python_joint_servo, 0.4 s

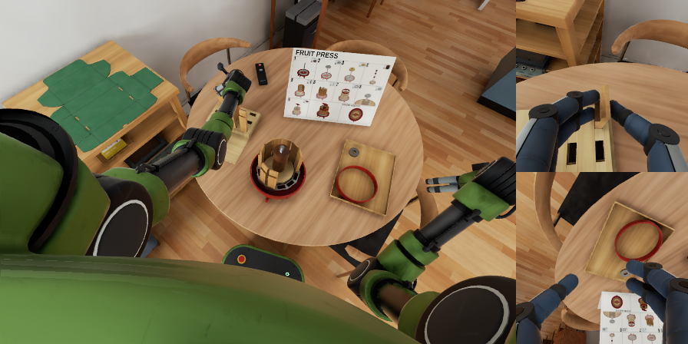R joints 30 7 125 -11 -90 -139, 491 -439 1000, 30 12 -95, -38 93 0, 55, tips 0 -36 145, 12 36 147, -12 35 147. L joints 5 39 43 -36 -31 166, 786 405 865, 18 69 -71, 97 -24 0, 7, tips 0 12 145, 12 -11 147, -12 -13 147. Torso joints 635. Base. Camera 93 17 1619, 41 12 -91, 29 -96 0
right.servo_j([0.521, 0.124, 2.186, -0.200, -1.571, -2.434])
right.gripper.move(0.055)
right.move_thumb(0.000, -0.036, 0.145)
right.move_index(0.012, 0.036, 0.147)
right.move_middle(-0.012, 0.035, 0.147)
left.servo_j([0.081, 0.676, 0.756, -0.624, -0.548, 2.902])
left.gripper.move(0.007)
left.move_thumb(0.000, 0.012, 0.145)
left.move_index(0.012, -0.011, 0.147)
left.move_middle(-0.012, -0.013, 0.147)
torso.move(0.635)
base.move(0.000, 0.000, 0.000)

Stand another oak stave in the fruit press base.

right.move_thumb(0.000, -0.037, 0.145)
left.servo_j([0.081, 0.662, 0.817, -0.584, -0.585, 2.855])
left.gripper.move(0.000)
left.move_thumb(0.000, -0.011, 0.133)
left.move_index(0.012, 0.009, 0.137)
left.move_middle(-0.012, 0.007, 0.137)
